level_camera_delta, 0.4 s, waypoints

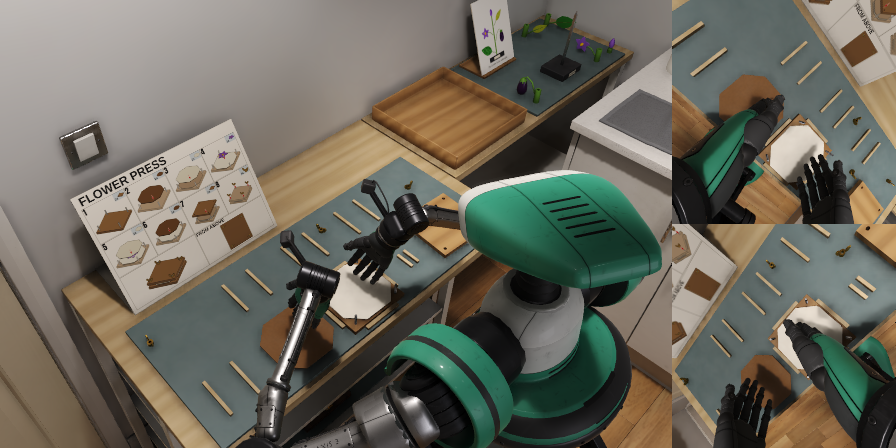R 5 1028 861, -74 52 -42, 16 75 64, 29, tips 55 104 75, 27 144 97, 4 153 102, -18 145 97, -40 123 85. L -19 1028 839, 48 52 71, 65 -75 12, 30, tips 56 -104 74, 27 -143 97, 5 -154 102, -17 -145 98, -40 -121 88. Base. Camera 1173, 0 71 70, 100 0 0

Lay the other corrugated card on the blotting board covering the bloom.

R433514437505500495499t500500500i500499500r500499500l500500500 L442515445496500504499t500500500i500500500r500500500l500498497 B500500500
